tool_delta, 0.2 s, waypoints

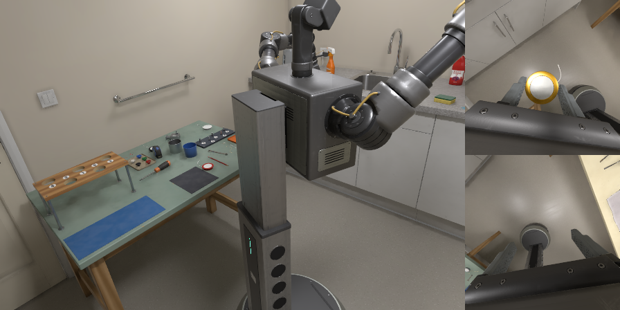R 768 355 946, 0 100 0, 39 0 -92, 110. L 446 533 1763, 38 92 -3, -7 0 -100, 63. Base. Camera 870, -5 47 88, 100 10 0

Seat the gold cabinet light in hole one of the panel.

R500499500500500500500 L499500500500500500489 B450502447
